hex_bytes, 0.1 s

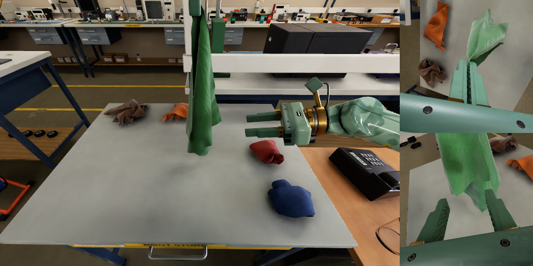R 134 260 308, -91 31 26, 28 1 96, 50. L -9 19 352, 0 96 29, -4 29 -96, 2. Base. Head 0 43. Camera 1269, 0 68 73, 100 0 0

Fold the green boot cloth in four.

8008008008008008008BA800800800800800800FF8800800800800800
